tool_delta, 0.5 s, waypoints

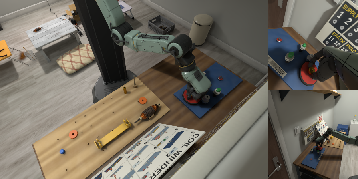R 256 613 364, 0 100 0, 71 0 -70, 2, tips 5 41 149, 34 70 150, 8 54 84, -13 50 74. Base. Camera 673, -4 84 54, 100 5 0

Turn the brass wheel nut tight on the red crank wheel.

R500500500500500500498t516503498i489498498m500500499r500500500 B500500500
